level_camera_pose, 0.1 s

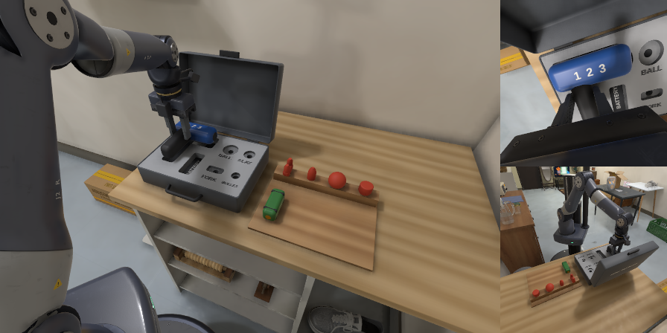R -213 413 601, 0 100 0, 92 0 -39, 38. Camera 517, -2 67 74, 100 3 0
R447603400500600500592500461038

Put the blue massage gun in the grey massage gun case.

R447605401500600500592500461028
